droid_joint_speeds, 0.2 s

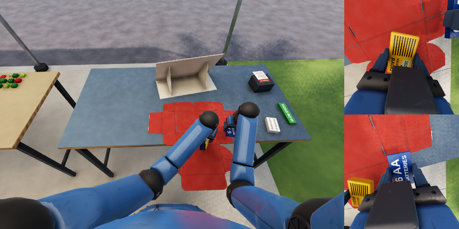R joints 13 12 102 1 -102 -8, 531 -320 865, 21 -2 -98, -8 -100 1, 56. L joints -45 27 81 -4 -96 17, 481 -168 865, 19 -9 -98, -45 -89 0, 66. Torso joints 669. Base. Head 0 54. Camera 102 -3 1585, 59 0 -81, 0 -100 0

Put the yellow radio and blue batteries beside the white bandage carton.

[0.03, 0.00, -0.01, 0.02, 0.01, -0.03, 0.47, -0.02, 0.02, -0.03, -0.02, 0.00, 0.02, 0.36, 0.000, 0.001, -0.018, 0.01, 0.00, 0.00]
